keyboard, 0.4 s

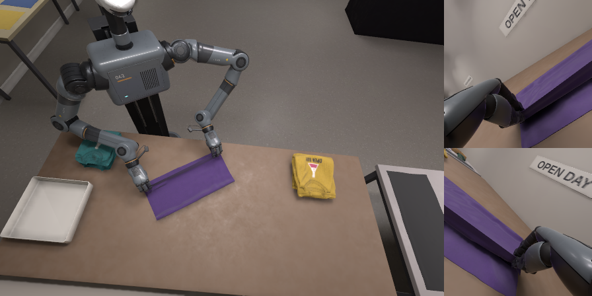R -298 1045 348, 16 95 -27, 47 -31 -82, 0, tips 17 44 124, 24 53 126, 6 50 126, -13 48 121. L 34 1041 542, 20 90 -39, -46 44 77, 0, tips 16 -40 125, 24 -51 125, 6 -50 126, -13 -48 121. Base. Camera 1085, 6 87 49, 100 -7 0

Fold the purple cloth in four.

R> a6 f13 w10 k1 L> a5 f14 w10 k1 l1
